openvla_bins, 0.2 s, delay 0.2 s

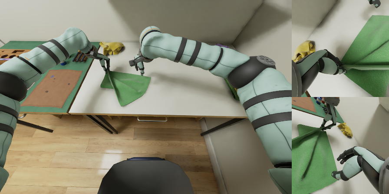R -30 -134 501, 0 59 80, -42 -73 54, 33, tips 11 16 104, 19 62 106, 3 62 106. L -232 -155 582, 0 79 61, -48 54 -69, 0, tips 12 -34 106, 19 -43 106, 3 -42 106. Base. Head 0 41. Camera 1223, 0 -53 -85

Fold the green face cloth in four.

115 143 118 132 135 136 100 128 128 128 128 128 128 129 127 127 128 128 128 128 128 128 0 128 128 128 128 128 128 128 128 128 128 128 128 128 128
